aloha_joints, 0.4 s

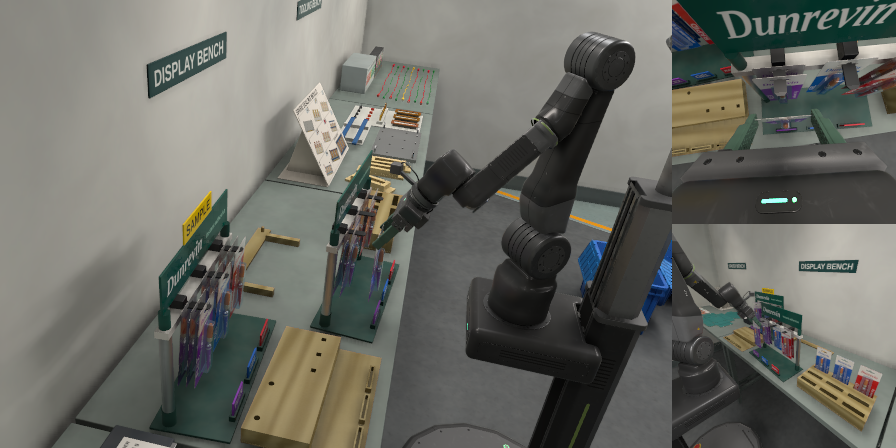R joints -32 5 128 -46 26 73, 414 82 248, 54 -4 -84, -6 -100 1, 76. Torso joints 524. Base. Camera 333 1250 880, 14 -87 -47, -97 -21 10
[-0.553, 0.080, 2.242, -0.801, 0.461, 1.271, 0.69, 0.524, 0.000, 0.000, 0.000]

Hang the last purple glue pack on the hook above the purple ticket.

[-0.536, 0.114, 2.210, -0.795, 0.448, 1.254, 0.69, 0.524, 0.000, 0.000, 0.000]
